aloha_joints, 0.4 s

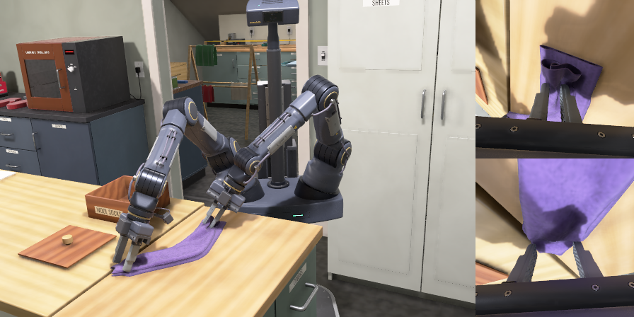R joints 6 45 -12 65 -38 46 54, 653 -443 23, 33 -37 -87, 75 66 0, 50. L joints -36 51 11 92 -11 20 42, 429 -230 25, 18 -57 -80, 18 82 -55, 14. Torso joints 453. Base. Camera 1780 -55 671, -95 -5 -31, -4 100 -6
[-0.628, 0.884, 0.192, 1.603, -0.201, 0.352, 0.741, 0.13, 0.112, 0.778, -0.203, 1.130, -0.666, 0.795, 0.937, 0.45, 0.453, 0.000, 0.000, 0.000]

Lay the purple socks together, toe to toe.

[-0.632, 0.793, 0.182, 1.627, -0.201, 0.440, 0.741, 0.50, 0.092, 0.730, -0.162, 1.134, -0.659, 0.826, 0.840, 0.48, 0.453, 0.000, 0.000, 0.000]
